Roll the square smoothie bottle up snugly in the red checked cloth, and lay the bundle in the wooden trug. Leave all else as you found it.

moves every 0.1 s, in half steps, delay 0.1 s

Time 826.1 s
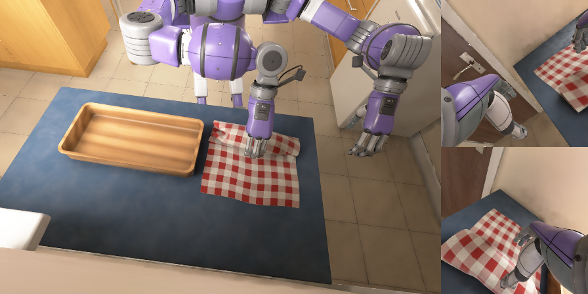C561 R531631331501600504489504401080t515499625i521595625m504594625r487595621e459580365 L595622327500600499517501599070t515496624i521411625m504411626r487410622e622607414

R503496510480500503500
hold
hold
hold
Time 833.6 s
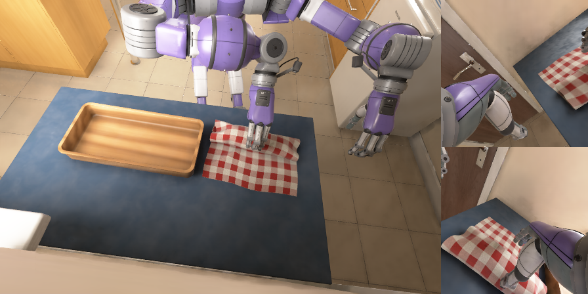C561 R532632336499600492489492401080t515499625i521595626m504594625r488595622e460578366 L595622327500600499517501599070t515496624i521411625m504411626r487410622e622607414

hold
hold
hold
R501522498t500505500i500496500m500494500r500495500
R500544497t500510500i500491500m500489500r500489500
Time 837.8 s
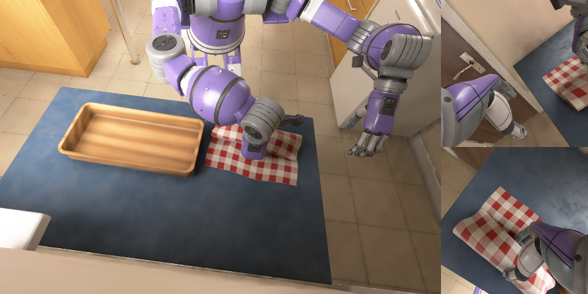C561 R532639336512564576495576436050t516513624i521579626m504578626r487577622e470594364 L595622327500600499517501599070t515496624i521411625m504411626r487410622e622607414

R497498473472500505500t499485500i500518500m500519500r500518500
R496494468467500506500i500513499r500513499
R494492467465500505500t500495500m500507499
R495488469464500506500i500504499
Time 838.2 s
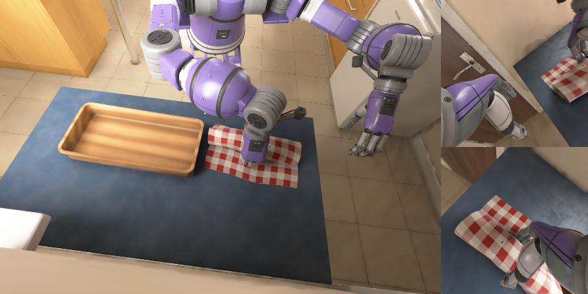C561 R531639329509580560493560421080t515499624i521594625m504594625r487593622e467590364 L595622327500600499517501599070t515496624i521411625m504411626r487410622e622607414

R496484475464500506500i500501500m500501500e482470502
R498480489462500505500m500499500
R499474502462500505500i500499500
R501476516464500506500
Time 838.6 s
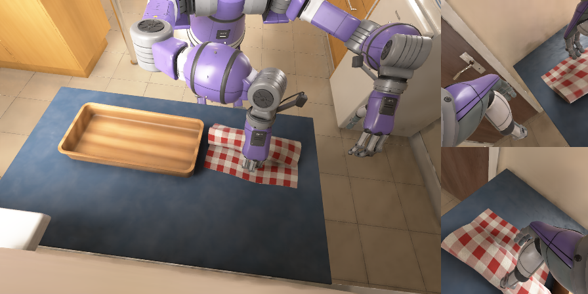C561 R530635325505593535490536407081t515499625i521595625m504595625r487594622e462584365 L595622327500600499517501599070t515496624i521411625m504411626r487410622e622607414

R505480528464500506500
R507486535464500506500
R506490533465500505500
R505492528465500505500
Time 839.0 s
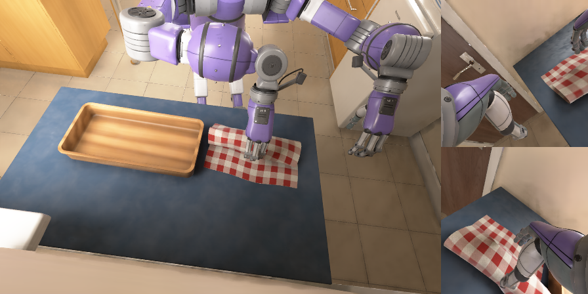C561 R531632331501600509489509401080t515499625i521594625m504594625r487594622e459578366 L595622327500600499517501599070t515496624i521411625m504411626r487410622e622607414

R503492520467500506500
R502494511478500504500
hold
hold
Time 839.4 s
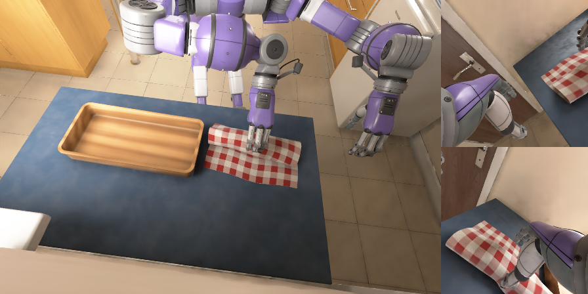C561 R532630333499600492489492401080t515499625i521594625m504594625r487594622e460576367 L595622327500600499517501599070t515496624i521411625m504411626r487410622e622607414

hold
hold
R500524503t500504500i500494500m500495500r500495500
R501548506t500509500i500489500m500490500r500490500
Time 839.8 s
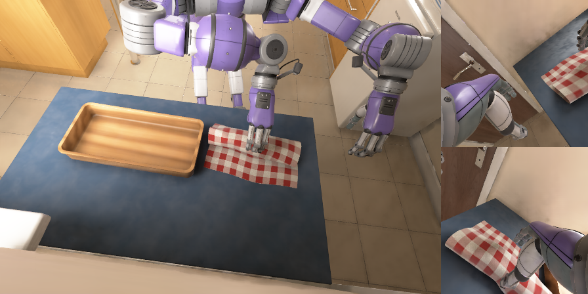C561 R532632333499600492489492401079t515500625i521593625m504593625r487594622e460577366 L595622327500600499517501599070t515496624i521411625m504411626r487410622e622607414

R500552503t500511500i500487500m500488500r500488500
R501542498t500511500i500487500m500488500r500488500
R501524498t500510500i500488500m500488500r500488500
Rt500510500i500495500m500490500r500495500
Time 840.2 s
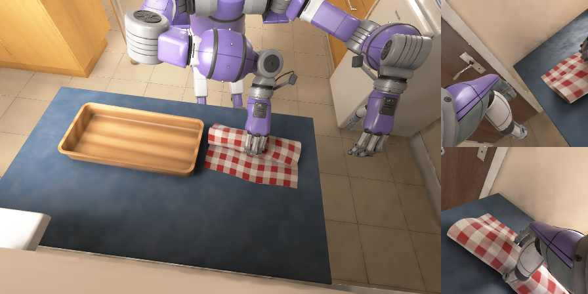C561 R532641333499600492489492401052t515511625i521579625m504579625r487579622e461581365 L595622327500600499517501599070t515496624i521411625m504411626r487410622e622607414

Rt500510500i500495500m500495500r500495500
Rt500501500i500499500m500499500r500496500
Rt500506499i500495499m500497499
Rt501512498i500492499m500496498
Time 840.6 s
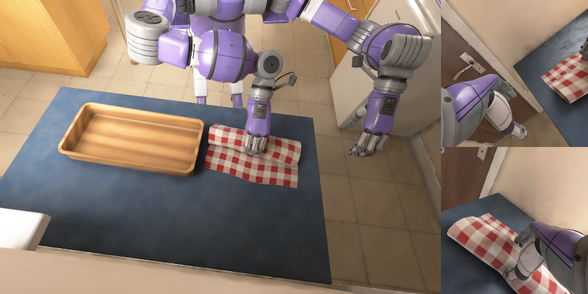C561 R532641333499600492489492401051t515511625i521578625m504576625r487574622e461581365 L595622327500600499517501599070t515496624i521411625m504411626r487410622e622607414

Rt501514498i500492499m500495499r500497500
Ri500492499r500496500
Rt500515498i500491499
Rt500515499m500495499
hold
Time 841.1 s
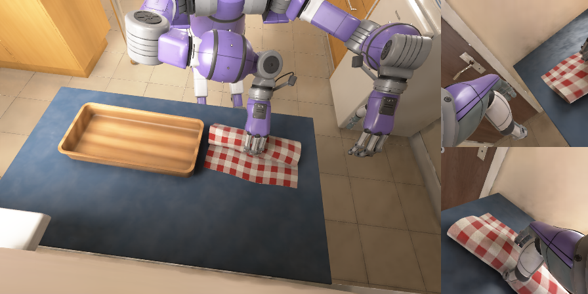C561 R532641333499600492489492401051t516511624i521577625m504576625r487574622e461581365 L595622327500600499517501599070t515496624i521411625m504411626r487410622e622607414

hold
R498498499514500498500
R500496497531500495500
R500496500536500494500
R500496507536500494500
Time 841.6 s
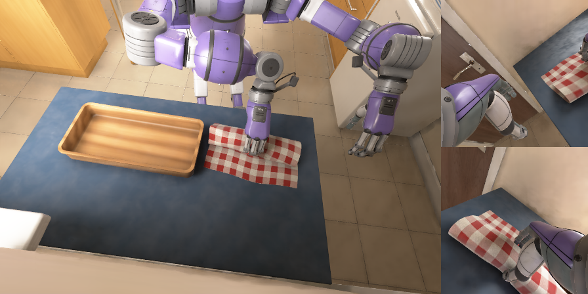C561 R532641333502599510489510401051t516511625i521577625m504576625r487574622e459582365 L595622327500600499517501599070t515496624i521411625m504411626r487410622e622607414

R502496511538500495500
R502494511538500495500i500491499m500495499r501496499
R503494510536500494500
R501496508536500494500
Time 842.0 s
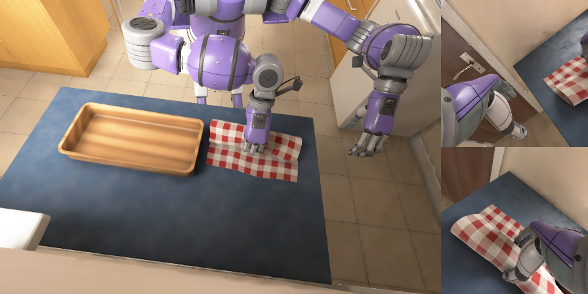C561 R532640337506593537490538408050t516511625i521577625m504576625r487573622e459585365 L595622327500600499517501599070t515496624i521411625m504411626r487410622e622607414

R500498503536500494500t500516498
R500498500539500493500
R499500494538500495500
R499500492538500495500r500497499
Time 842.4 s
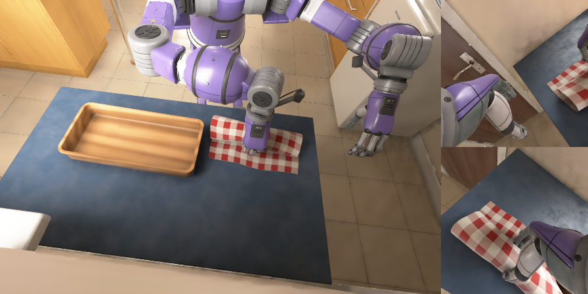C561 R533639338510576564493565424050t516511625i521577625m504576625r487573622e463589364 L595622327500600499517501599070t515496624i521411625m504411626r487410622e622607414

R498502489536500494500
R498504489533500494500
R499502494522500496500i500490499
hold
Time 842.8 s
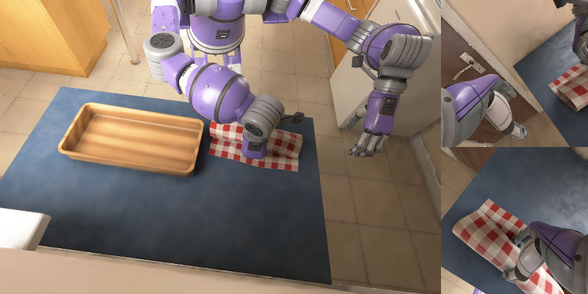C561 R533639336513561578496579439050t516512624i521577625m504576625r487573622e471593364 L595622327500600499517501599070t515496624i521411625m504411626r487410622e622607414

Rm500494499
hold
hold
R498498496497500500500
R497498493493500503500t500511499i500495499m500498499r500502500
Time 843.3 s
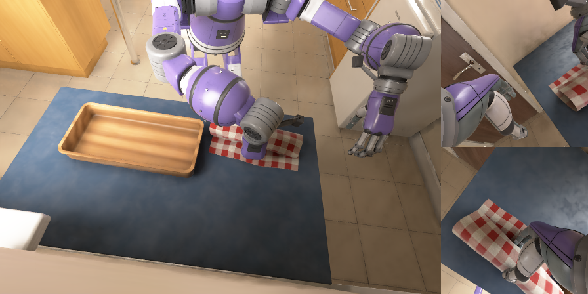C561 R533639336513562578496579438049t516512624i521577626m504576626r487573622e470593364 L595622327500600499517501599070t515496624i521411625m504411626r487410622e622607414

R497496483482500505500t499499500i500506500m500509500r500512501
R495496472471500504500t499489500i500515500m500517500r500518501
R494496467465502505500t499486500i500517500m500518500r500517500
R494492467464500506500i500513500r500512499
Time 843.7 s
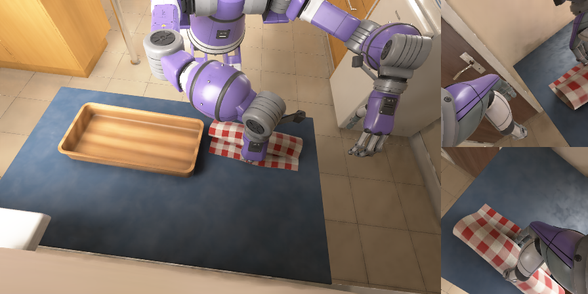C561 R532639332511573567494568427064t515507625i521587626m503587626r487586623e468590364 L595622327500600499517501599070t515496624i521411625m504411626r487410622e622607414

R496486471464500506500t500495500i500505500
R497484476462500505500i500501500
R500478490462500505500e472466505
R499474504462500505500
